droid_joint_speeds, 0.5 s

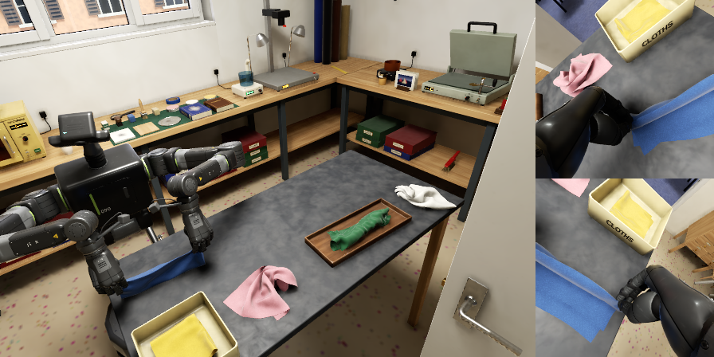R joints 115 35 -91 105 86 -85 73, 491 -92 75, -29 5 -95, 96 -1 -29, 0, tips 15 46 122, 22 54 126, 4 54 125, -13 48 122, -27 50 110. L joints 111 43 -86 106 84 -88 65, 500 147 74, -29 -5 -96, -96 0 29, 0, tips 15 -46 122, 22 -55 126, 4 -52 125, -12 -48 122, -28 -49 109. Torso joints 179. Base. Camera 1296 -66 823, -70 47 -54, 59 80 -8

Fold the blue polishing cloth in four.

[-0.09, -0.12, -0.08, -0.35, 0.13, 0.04, -0.24, 1.00, 0.000, 0.000, 0.000, 0.000, 0.000, 0.000, 0.000, 0.000, 0.000, 0.000, 0.000, 0.000, 0.000, 0.000, 0.000, -0.10, -0.14, -0.04, -0.34, 0.09, -0.02, -0.20, 1.00, 0.000, 0.000, 0.000, 0.000, 0.000, 0.000, 0.000, 0.000, 0.000, 0.000, 0.000, 0.000, 0.000, 0.000, 0.000, 0.000, 0.000, 0.000, 0.000]
